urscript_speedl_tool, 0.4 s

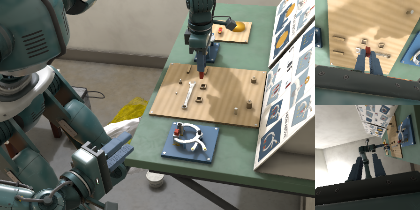R -116 647 663, 64 -1 77, 0 100 1, 25. L 74 760 1093, 1 100 -2, -25 -2 -97, 12. Base. Camera 1641, -5 64 77, 100 8 0

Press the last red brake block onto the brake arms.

speedl(in_tool([0.000, 0.000, 0.000, 0.00, 0.00, 0.00]), a=5) # right
rq_move(196) # right
speedl(in_tool([-0.026, 0.244, -0.014, 0.00, -0.01, 0.01]), a=5) # left
rq_move(255) # left
set_base([0.000, 0.000, 0.000])
